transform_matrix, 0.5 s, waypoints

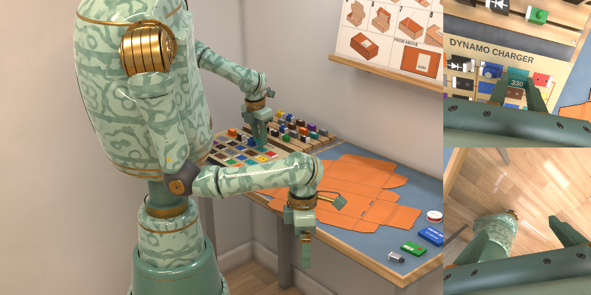R 362 -308 58, 0 0 -100, 0 -100 0, 110. L 283 364 38, 8 5 -100, 61 -79 0, 31. Base. Camera 248 -1554 927, -5 90 -43, 100 2 -7
right matrix: 1.000 0.000 -0.001 0.362 0.000 -1.000 0.001 -0.308 -0.001 -0.001 -1.000 0.058; gripper: 0.110
left matrix: 0.791 0.607 0.078 0.283 0.605 -0.794 0.055 0.364 0.095 0.004 -0.995 0.038; gripper: 0.031
base: 0.000 0.000 0.000

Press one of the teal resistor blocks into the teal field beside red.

right matrix: 1.000 0.000 0.000 0.362 0.000 -1.000 0.001 -0.308 0.000 -0.001 -1.000 0.058
left matrix: 0.790 0.608 0.079 0.284 0.605 -0.794 0.055 0.363 0.096 0.004 -0.995 0.021; gripper: 0.001
